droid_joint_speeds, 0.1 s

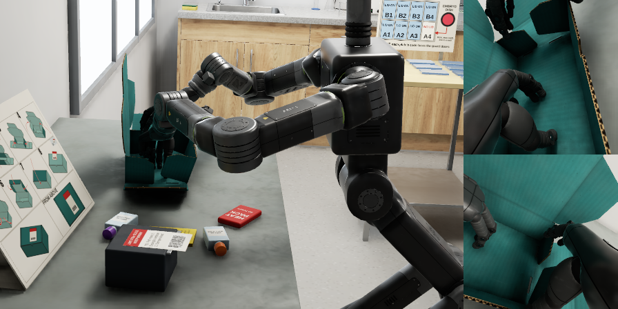R joints 59 43 -53 122 38 -84 65, 492 -130 921, 10 19 -98, 99 0 10, 96, tips 16 -32 112, 21 114 120, 5 123 116, -12 115 117, -28 108 100. L joints 78 31 -79 95 77 -56 -3, 501 19 867, 1 0 -100, -43 90 0, 54, tips 15 -13 124, 24 -81 125, 6 -81 125, -10 -40 66, -22 -39 59. Torso joints 252. Base. Camera 332 1828 1490, -1 -95 -30, -100 -1 4

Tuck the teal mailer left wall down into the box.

[0.01, -0.01, 0.03, -0.06, 0.03, 0.04, -0.03, 0.00, 0.006, 0.093, 0.079, 0.000, -0.028, 0.009, 0.005, 0.078, -0.050, 0.000, -0.035, 0.023, 0.000, 0.000, 0.000, -0.02, -0.01, -0.01, -0.02, -0.01, 0.02, -0.01, 0.42, 0.000, 0.000, 0.000, 0.000, 0.000, 0.000, 0.000, 0.000, 0.000, 0.000, 0.000, 0.000, 0.000, 0.000, 0.000, 0.000, 0.000, 0.000, 0.00]
